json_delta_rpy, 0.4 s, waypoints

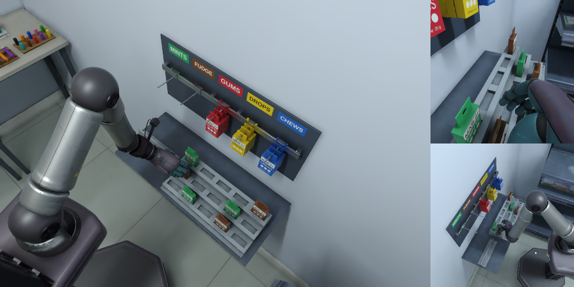R 493 -144 153, 53 -15 -84, -26 -97 0, 67, tips 15 6 125, 21 88 126, 4 88 126, -13 89 122, -27 90 109. Base. Camera 6 -471 1144, 52 20 -83, 42 -91 4

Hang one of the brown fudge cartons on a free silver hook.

{"arm": {"position": {"x": 2.6, "y": -0.7, "z": -29.8}, "thumb": {"thumb_x": 0.1, "thumb_y": 0.1, "thumb_z": 0.0}, "index": {"index_x": -0.1, "index_y": -0.2, "index_z": 0.0}, "middle": {"middle_x": 0.0, "middle_y": -0.2, "middle_z": 0.0}, "ring": {"ring_x": 0.0, "ring_y": 0.5, "ring_z": 0.0}, "little": {"little_x": -0.6, "little_y": -0.8, "little_z": 0.1}}}
